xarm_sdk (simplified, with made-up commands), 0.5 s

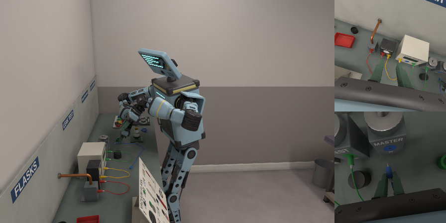R 405 -135 873, 42 -11 -90, -24 -97 1, 13. L 472 300 1174, 63 -10 -77, -17 -98 -1, 31. Base. Camera 779 1719 1776, -37 -87 -32, -93 38 2
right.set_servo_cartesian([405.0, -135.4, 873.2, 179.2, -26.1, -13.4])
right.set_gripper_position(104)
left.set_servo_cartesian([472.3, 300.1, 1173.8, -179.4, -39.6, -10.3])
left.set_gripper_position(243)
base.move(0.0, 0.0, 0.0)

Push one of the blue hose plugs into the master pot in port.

right.set_servo_cartesian([409.3, -143.4, 856.5, 179.2, -25.5, -15.3])
right.set_gripper_position(2)
left.set_servo_cartesian([472.2, 300.2, 1173.8, -179.4, -39.6, -10.3])
base.move(-0.1, 0.0, 0.0)
